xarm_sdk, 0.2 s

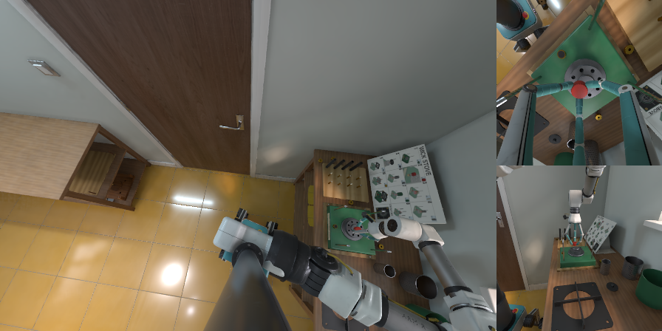R 281 -501 140, 0 0 -100, 56 -83 0, 28, tips 0 -20 198, 18 10 198, -18 11 199. Base. Camera 30 9 1137, 34 15 -93, 39 -92 -1
arm.set_servo_cartesian([281.2, -501.3, 140.1, 179.9, -0.3, 33.8])
arm.set_gripper_position(135)
arm.move_thumb(0.0, -19.6, 198.4)
arm.move_index(17.7, 10.2, 198.4)
arm.move_middle(-17.8, 10.6, 198.9)
base.move(0.0, 0.0, 0.0)

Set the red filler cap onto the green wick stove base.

arm.set_servo_cartesian([277.1, -457.9, 138.9, 180.0, -0.3, 65.3])
arm.set_gripper_position(64)
arm.move_thumb(0.0, -5.3, 194.5)
arm.move_index(-0.8, -0.2, 191.6)
arm.move_middle(2.1, -1.4, 191.0)
base.move(0.0, 0.2, 0.0)
